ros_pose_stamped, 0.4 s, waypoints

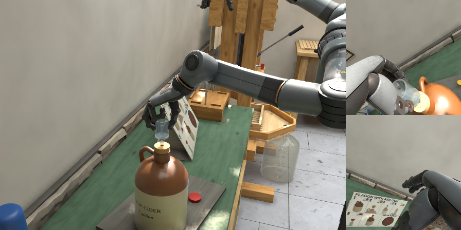R 557 32 1480, 0 0 -100, 100 0 0, 96, tips 17 -13 122, 29 106 124, 6 107 125, -18 107 121. L 454 535 1183, -1 0 -100, -91 -42 1, 33, tips 16 -22 123, 26 -71 124, 6 -72 124, -13 -42 57. Camera -71 1270 1622, 50 -76 -41, -83 -56 3
right_pose: {position: {x: 0.5570, y: 0.0316, z: 1.4798}, orientation: {x: -0.707, y: -0.707, z: 0.000, w: 0.000}}
right_gripper: {position: 0.0960}
right_thumb: {thumb_x: 0.0168, thumb_y: -0.0127, thumb_z: 0.1219}
right_index: {index_x: 0.0291, index_y: 0.1059, index_z: 0.1235}
right_middle: {middle_x: 0.0056, middle_y: 0.1070, middle_z: 0.1246}
right_ring: {ring_x: -0.0180, ring_y: 0.1068, ring_z: 0.1211}
left_pose: {position: {x: 0.4539, y: 0.5348, z: 1.1832}, orientation: {x: 0.843, y: -0.537, z: -0.005, w: 0.004}}
left_gripper: {position: 0.0326}
left_thumb: {thumb_x: 0.0162, thumb_y: -0.0223, thumb_z: 0.1231}
left_index: {index_x: 0.0257, index_y: -0.0710, index_z: 0.1244}
left_middle: {middle_x: 0.0056, middle_y: -0.0717, middle_z: 0.1242}
left_ring: {ring_x: -0.0135, ring_y: -0.0420, ring_z: 0.0569}

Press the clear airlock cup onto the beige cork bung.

right_pose: {position: {x: 0.5572, y: 0.0319, z: 1.4797}, orientation: {x: -0.707, y: -0.707, z: 0.000, w: 0.000}}
left_pose: {position: {x: 0.4540, y: 0.5353, z: 1.1670}, orientation: {x: 0.843, y: -0.537, z: -0.004, w: 0.003}}
left_gripper: {position: 0.0177}
left_thumb: {thumb_x: 0.0208, thumb_y: -0.0584, thumb_z: 0.1092}
left_index: {index_x: 0.0237, index_y: -0.0511, index_z: 0.1184}
left_middle: {middle_x: 0.0056, middle_y: -0.0525, middle_z: 0.1171}
left_ring: {ring_x: -0.0133, ring_y: -0.0413, ring_z: 0.0574}
